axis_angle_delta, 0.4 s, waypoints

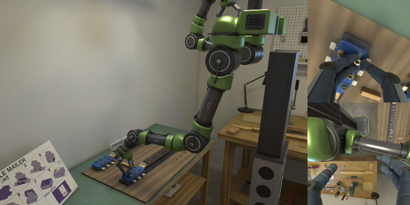R 222 -274 1747, -17 4 -98, 99 0 -17, 90, tips 0 -54 146, 12 53 147, -12 53 147. L 578 260 927, -1 0 -100, 95 31 -2, 2, tips 0 11 146, 12 -8 146, -12 -8 146. Base. Camera -215 1189 1672, 53 -81 -27, -84 -55 1

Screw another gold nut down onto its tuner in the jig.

right position: 0.0 -0.1 0.0; rotation: -0.15 -0.99 0.02 0.1; gripper: 9.0; thumb: 0.0 0.0 0.0; index: 0.0 0.0 0.0; middle: 0.0 0.0 0.0
left position: -0.1 0.0 0.4; rotation: 0.02 -0.04 1.00 13.4; gripper: 1.0; thumb: 0.0 0.5 0.0; index: 0.0 -0.3 0.0; middle: 0.0 -0.4 0.0
base: 0.0 0.0 0.0
